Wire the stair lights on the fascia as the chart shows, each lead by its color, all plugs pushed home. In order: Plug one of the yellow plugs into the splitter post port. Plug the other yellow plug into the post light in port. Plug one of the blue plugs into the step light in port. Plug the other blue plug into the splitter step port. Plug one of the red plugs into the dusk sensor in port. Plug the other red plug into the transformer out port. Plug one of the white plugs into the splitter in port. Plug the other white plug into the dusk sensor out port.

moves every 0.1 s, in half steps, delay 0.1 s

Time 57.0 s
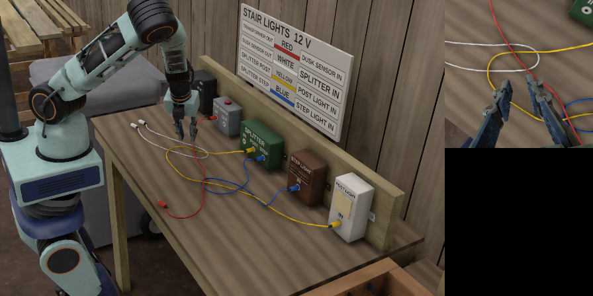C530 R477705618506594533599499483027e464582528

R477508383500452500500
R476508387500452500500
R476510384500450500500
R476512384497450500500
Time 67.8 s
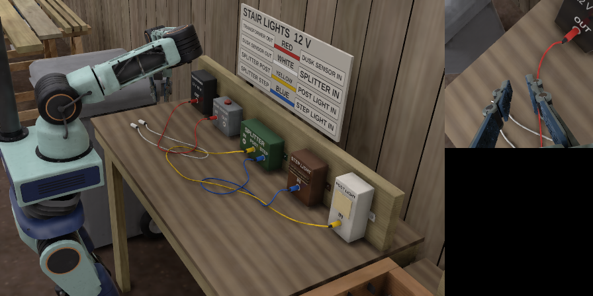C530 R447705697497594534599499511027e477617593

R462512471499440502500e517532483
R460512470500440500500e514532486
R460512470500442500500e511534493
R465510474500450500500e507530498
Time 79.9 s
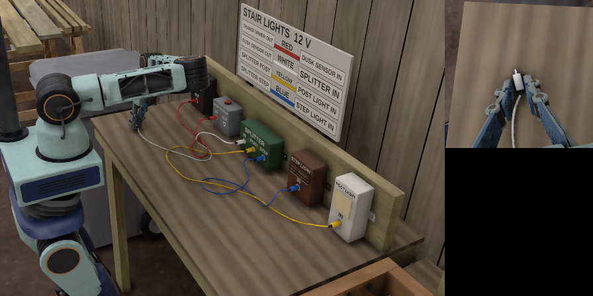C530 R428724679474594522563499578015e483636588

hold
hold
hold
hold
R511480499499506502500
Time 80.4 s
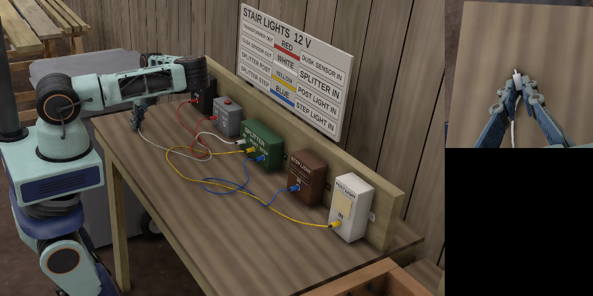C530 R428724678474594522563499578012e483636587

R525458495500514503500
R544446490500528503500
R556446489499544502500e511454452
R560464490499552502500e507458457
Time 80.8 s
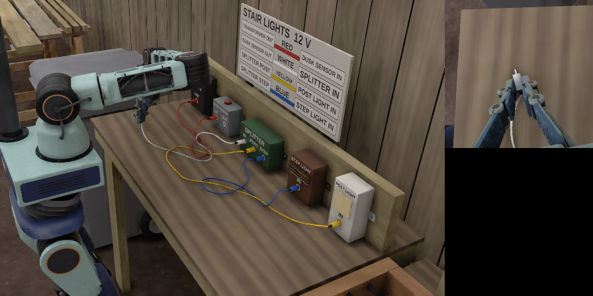C530 R433717677476594525572500569012e484630582

R558486493500554500500e504466467
R556496494500554500500e500468474
R558496493500554500500e497468482
R556494492500554500500e497470482
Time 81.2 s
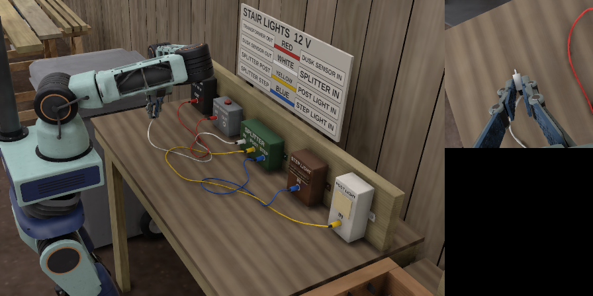C530 R446712675487594532594501535012e485622574

R556494492500554500500e496472486
R556496492498554499500e494474495
R556496492498556499500
R556496492500556500500
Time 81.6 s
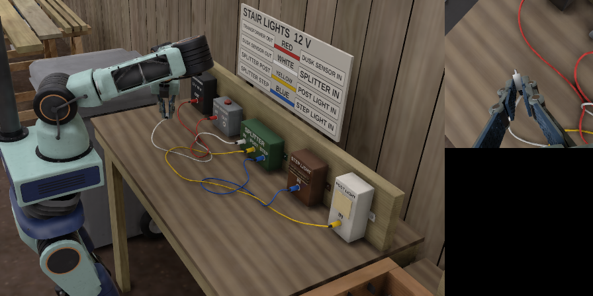C530 R459711673502594535600500495012e485616571

R556496492500554500500
R556494492500554500500e495488506
R556496492499556502500
R561502488500556500500
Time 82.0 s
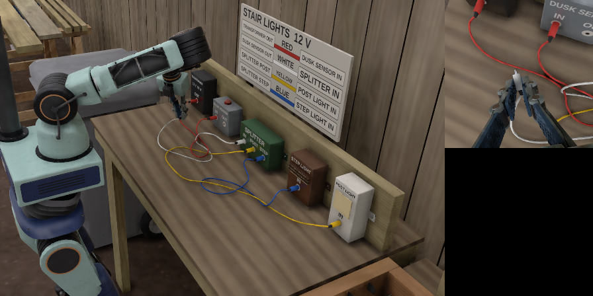C530 R471710672516594531589500454012e483612572

R567506485498554499500
R566510482498548499500e499506507
R561516483500542500500
R548516485500530500500
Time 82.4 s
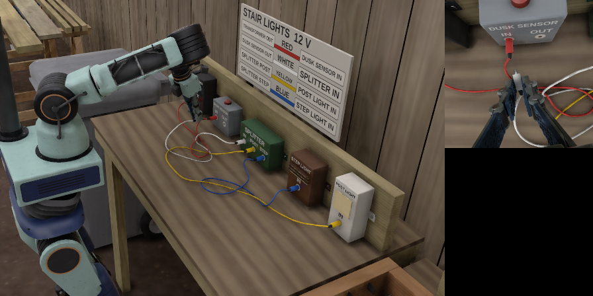C530 R485711668527594522563500422012e482611574

R532512490498518499500
R515506494
R504502498501502498500
hold
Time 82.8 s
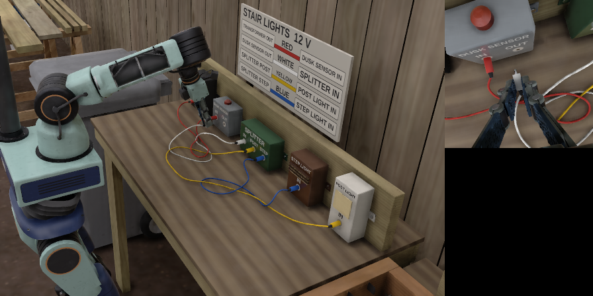C530 R493713666530594517550500413012e482613575

hold
R511502499500502500500
R523504498
R530506499499502502500
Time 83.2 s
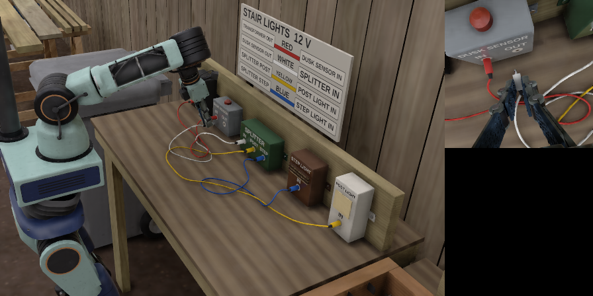C530 R494713666531593517549500413012e483613575

R530506501500502500500
R526504506e506514499
R521500509
R518500510
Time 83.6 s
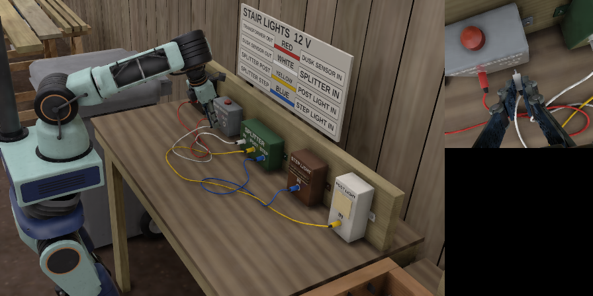C530 R500715666531594517548500412012e484615574

R515500510
R515498507
R519498508
R521498509
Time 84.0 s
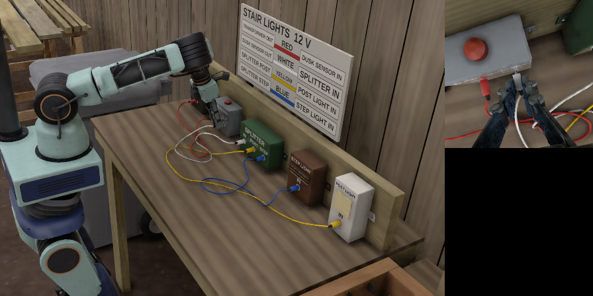C530 R503714668530594516548500412012e484617576

R522498511
R525498510
R519498508
hold
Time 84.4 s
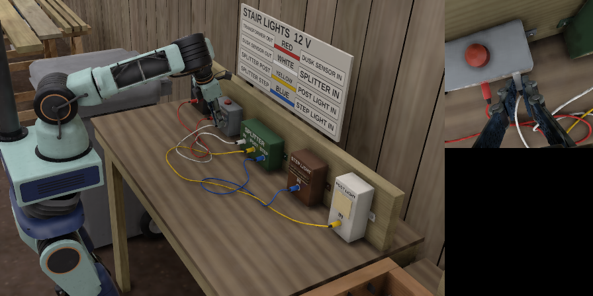C530 R504714669529594516548500412012e484617576

hold
R512498505
R503500503504502495515
R502500501
hold
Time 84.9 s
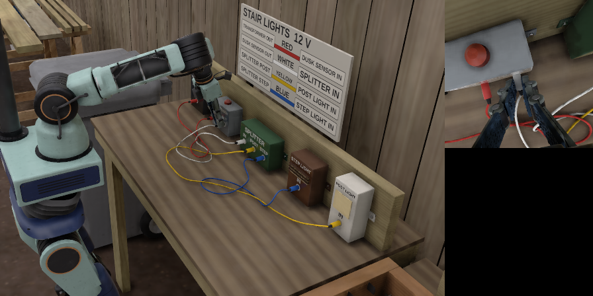C530 R504714669530594516548500412013e484617576

hold
hold
hold
R488482493
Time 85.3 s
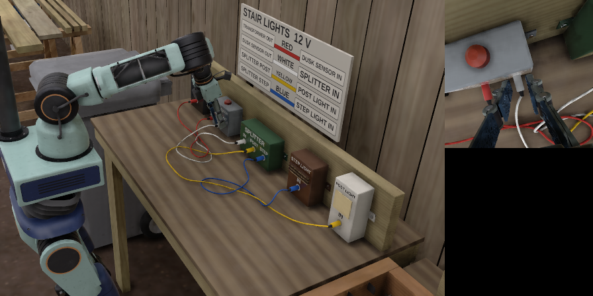C530 R504714669531594517548500412028e484616576

R475462487e497476482
R459442477e493462474
R449430471e486446470
R440422466e480436468
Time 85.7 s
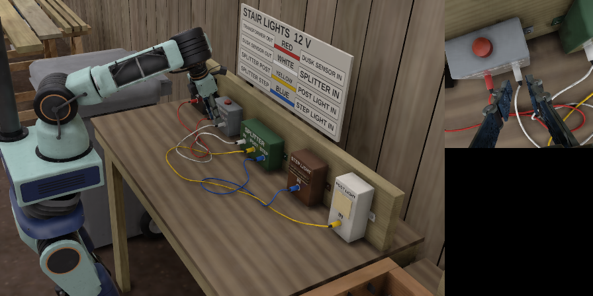C530 R499707666531593517548501412028e483611572

R437424466e477438468
R441430467e477446471
R450442472e480456474
R464458481
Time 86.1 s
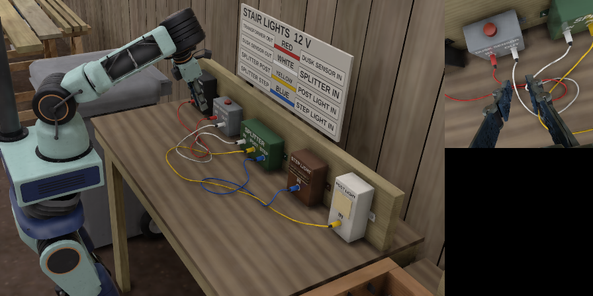C530 R486691659532593518548500412028e478598565

R479474488
R489488494
hold
hold
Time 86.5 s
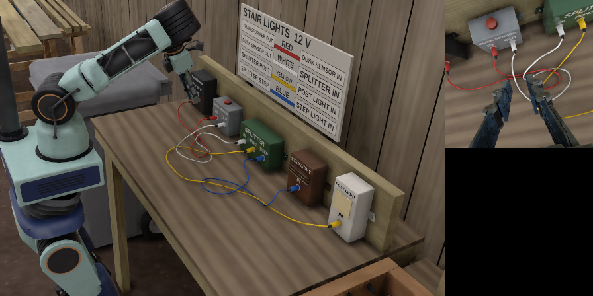C530 R480684655531593517547500412028e475592562

hold
hold
hold
hold
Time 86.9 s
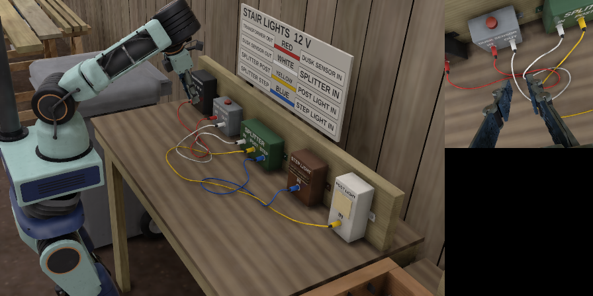C530 R480684655531594517547500412028e475592562

hold
hold
hold
hold
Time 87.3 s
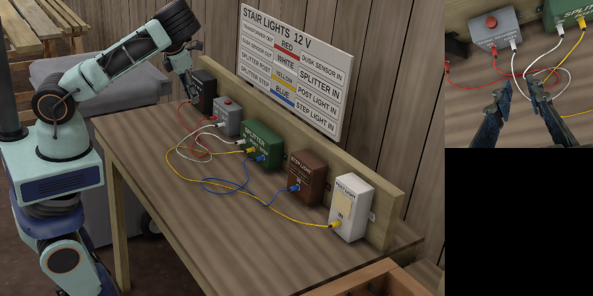C530 R480684655531594517547500412028e475592562

hold
hold
hold
hold
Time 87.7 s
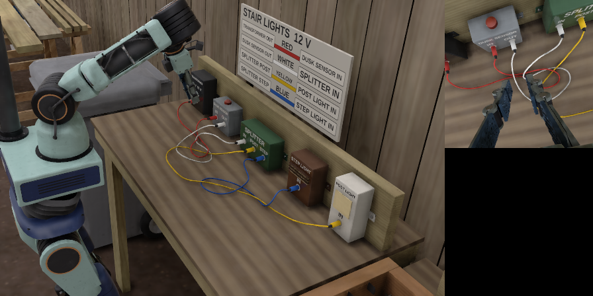C530 R480684655531594517547500412028e475592562

done
